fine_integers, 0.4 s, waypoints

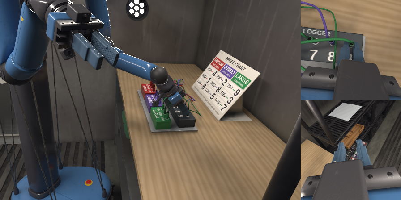R 522 -353 454, 89 -28 -36, -30 -95 0, 27. L 581 226 83, 55 35 -76, 53 -85 -1, 10. Base. Camera 753 -704 581, -32 84 -44, 91 40 10
52154,-35339,45448,24343,-3675,16601,2706,58101,22592,8259,-26707,-7576,-9862,1004,0,0,0

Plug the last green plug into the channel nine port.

52337,-35285,45374,24354,-3668,16578,2706,57594,22743,6823,-26837,-7570,-9454,1,-5,-8,-3
